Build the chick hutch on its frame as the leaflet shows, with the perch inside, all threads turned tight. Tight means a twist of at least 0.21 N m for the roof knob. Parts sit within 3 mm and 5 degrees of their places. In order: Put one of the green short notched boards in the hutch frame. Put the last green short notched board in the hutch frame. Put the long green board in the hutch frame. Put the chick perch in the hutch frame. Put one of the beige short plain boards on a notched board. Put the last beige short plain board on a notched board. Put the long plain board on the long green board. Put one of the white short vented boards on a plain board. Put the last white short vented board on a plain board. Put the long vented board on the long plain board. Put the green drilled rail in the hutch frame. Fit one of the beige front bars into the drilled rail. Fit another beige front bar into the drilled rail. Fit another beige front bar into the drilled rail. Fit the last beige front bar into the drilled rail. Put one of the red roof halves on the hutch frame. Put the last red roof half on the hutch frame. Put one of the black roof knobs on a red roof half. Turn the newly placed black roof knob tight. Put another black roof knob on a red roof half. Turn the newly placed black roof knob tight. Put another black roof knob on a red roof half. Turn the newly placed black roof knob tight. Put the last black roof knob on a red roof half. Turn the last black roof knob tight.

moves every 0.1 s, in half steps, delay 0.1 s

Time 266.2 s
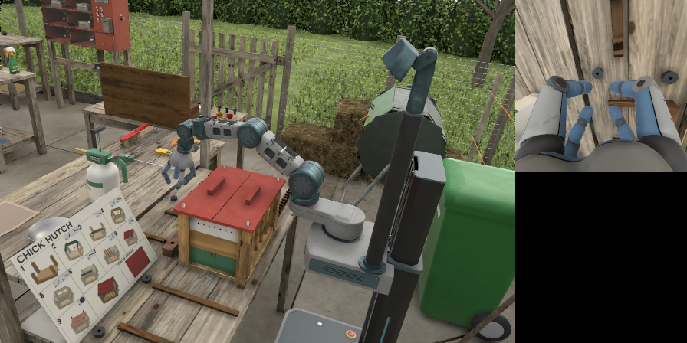C527 R428710621480597509530515406050t500466657i534500657m500534658r466500658e506634586

B515500500
B515500500
hold
hold
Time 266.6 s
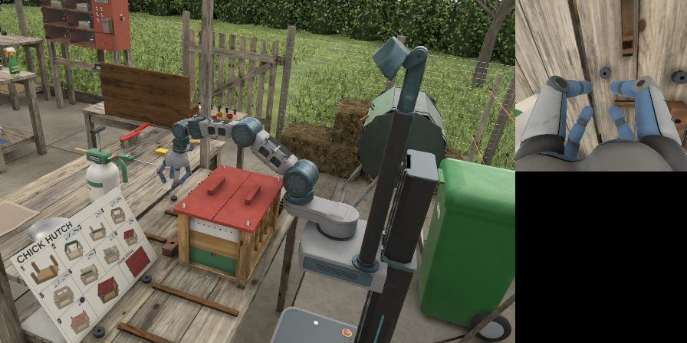C527 R423711623480598509530515406050t500466657i534500657m500534658r466500658e502634588

hold
hold
hold
hold
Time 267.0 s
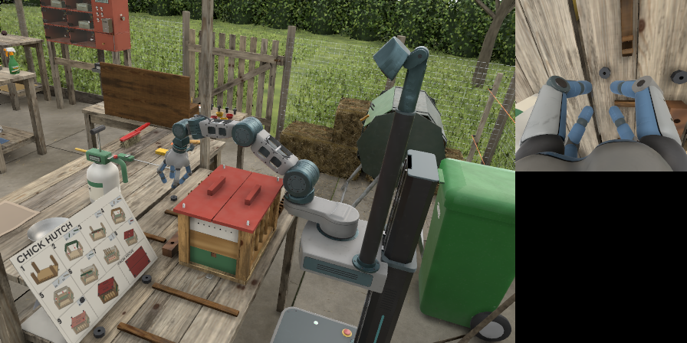C527 R423710623480597509530515406050t500466657i534500657m500534658r466500658e502634588

hold
hold
R501522508499504498500t500505500i495500500m500495500r506500500
R502546519497508497500
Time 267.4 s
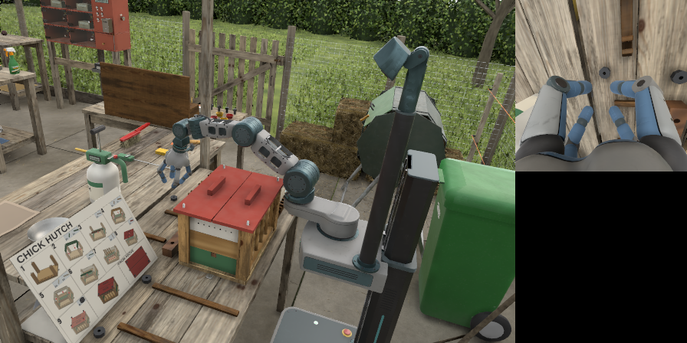C527 R423710623480597509529515406049t500466657i534500657m500534658r466500658e502634588

R501566526496512495500t500505500i495500500m500495500
R501574526496512495500t500503499i495500498m500494498r506500498
R498572516t500510496i484500493m500484493r516500493
R495564509500502500500t500503499i495500498m500494498r506500498
